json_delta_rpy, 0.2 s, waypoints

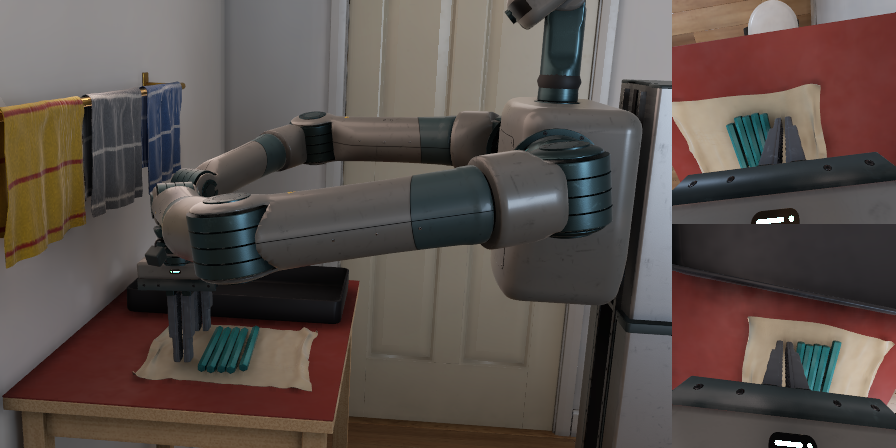R 653 -91 23, -4 0 -100, -100 -5 4, 6. L 644 55 24, -4 0 -100, 100 5 -4, 6. Base. Camera 272 1220 539, 10 -97 -23, -99 -11 3

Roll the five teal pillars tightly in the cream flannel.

{"right": {"position": {"x": -10.2, "y": 0.0, "z": -9.0}, "rotation": {"roll": 0.0, "pitch": 0.7, "yaw": 0.2}, "grip": 0.06}, "left": {"position": {"x": -10.2, "y": 0.0, "z": -10.0}, "rotation": {"roll": -0.3, "pitch": 0.8, "yaw": 0.2}, "grip": 0.06}, "base": {"forward": -0.1, "left": 0.0, "turn_left": 0.0}}
